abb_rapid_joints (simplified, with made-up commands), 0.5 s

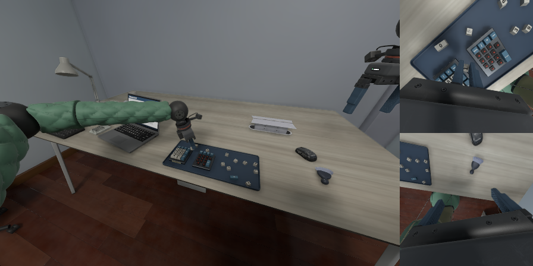R joints 19 113 3 120 120 -98 29, 491 -531 1092, 0 0 -100, 0 -100 0, 110. L joints 98 36 -97 113 94 -68 2, 704 -7 820, 8 -28 -96, -96 -26 0, 13. Torso joints 457. Camera 149 -9 1239, 85 -5 -53, -6 -100 0
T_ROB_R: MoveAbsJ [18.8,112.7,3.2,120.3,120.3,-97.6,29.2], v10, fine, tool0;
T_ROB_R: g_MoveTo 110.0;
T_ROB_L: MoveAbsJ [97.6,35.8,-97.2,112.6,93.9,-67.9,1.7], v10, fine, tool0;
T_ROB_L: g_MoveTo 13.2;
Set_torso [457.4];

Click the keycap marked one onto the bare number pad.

T_ROB_R: MoveAbsJ [18.8,112.8,3.3,120.3,120.4,-97.6,29.2], v10, fine, tool0;
T_ROB_L: MoveAbsJ [94.9,33.6,-94.6,114.1,102.3,-72.4,-33.9], v150, fine, tool0;
T_ROB_L: g_MoveTo 0.0;
